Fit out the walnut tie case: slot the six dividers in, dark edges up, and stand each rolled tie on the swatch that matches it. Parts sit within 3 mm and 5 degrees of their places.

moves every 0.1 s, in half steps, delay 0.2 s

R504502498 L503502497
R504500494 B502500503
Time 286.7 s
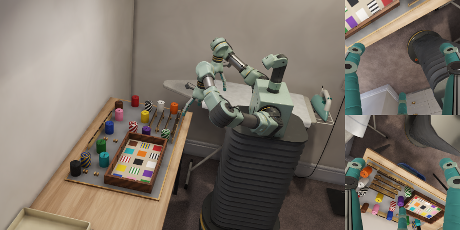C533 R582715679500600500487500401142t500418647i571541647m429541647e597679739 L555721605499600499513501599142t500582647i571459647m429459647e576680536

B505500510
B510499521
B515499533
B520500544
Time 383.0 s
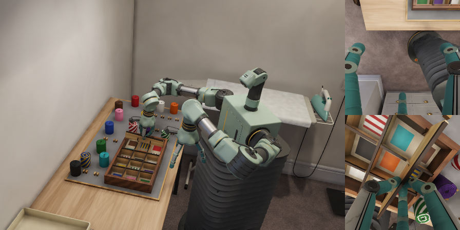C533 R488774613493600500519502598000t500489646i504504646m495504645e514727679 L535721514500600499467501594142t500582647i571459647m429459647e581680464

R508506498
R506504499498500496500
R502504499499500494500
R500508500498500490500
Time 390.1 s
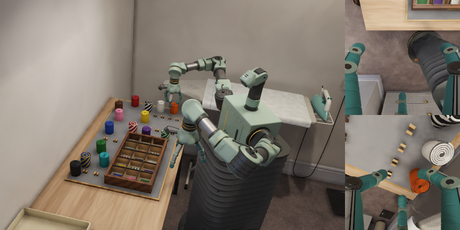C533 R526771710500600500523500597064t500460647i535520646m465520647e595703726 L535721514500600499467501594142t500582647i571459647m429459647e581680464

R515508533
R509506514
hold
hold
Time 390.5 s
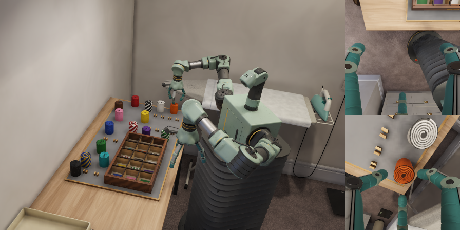C533 R531772722500600500523500597064t500460647i535520646m465520647e601701726 L535721514500600499467501594142t500582647i571459647m429459647e581680464

hold
R502502499503502501500
R502508499
R499522498
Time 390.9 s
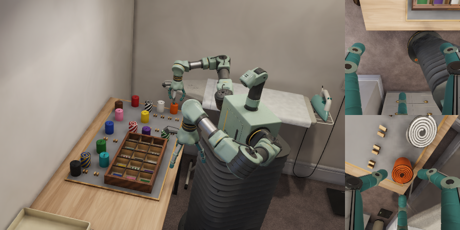C533 R531773722500600500523500597064t500460647i535520646m465520647e601701726 L535721514500600499467501594142t500582647i571459647m429459647e581680464

R499534498
R499542498e486524504
R502542499
R502534499
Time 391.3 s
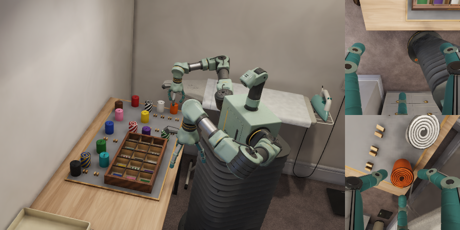C533 R531777722500600501524499597064t500460647i535520646m465520647e600702726 L535721514500600499467501594142t500582647i571459647m429459647e581680464

R504524498
hold
hold
hold
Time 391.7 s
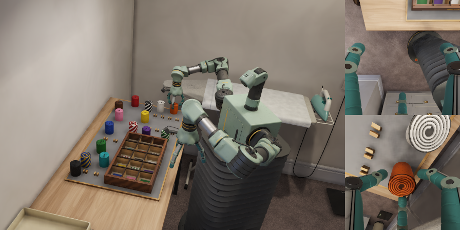C533 R531783722500600501524499597064t500460647i535520646m465520647e599705726 L535721514500600499467501594142t500582647i571459647m429459647e581680464

hold
R502496499500502500500t500508500i493496500m507496500
Rt500512500i490494500m510494500
Rt500512500i490494500m511494500
Rt500508500i490494500
Rt500503498i496498498m505497498
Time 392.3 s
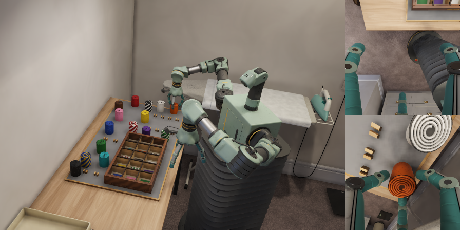C533 R531784722500600501525499597053t500466647i530517647m470517647e599705726 L535721514500600499467501594142t500582647i571459647m429459647e581680464

R502496499t500507497i491495496m509494496
R502488499t500510496i487493494m514492494
R502474499
R504454498m513493495
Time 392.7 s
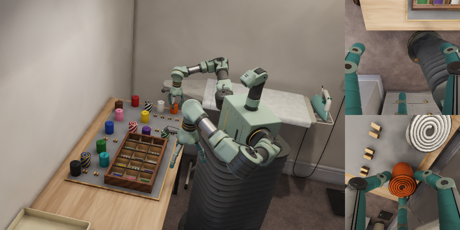C533 R531784722500600501525499597049t500468647i528516647m471516647e599705726 L535721514500600499467501594142t500582647i571459647m429459647e581680464

R502438495i488493496
R497428484
R489430467e490486498
R480440443498498501500e476496500
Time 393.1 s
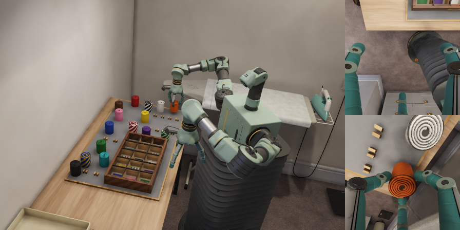C533 R531778722500600501525499597048t500468647i528516646m472516647e600703726 L535721514500600499467501594142t500582647i571459647m429459647e581680464

R473456418e459506501
R464468398e439512502
R460480384e423516500
R457484377e406526497
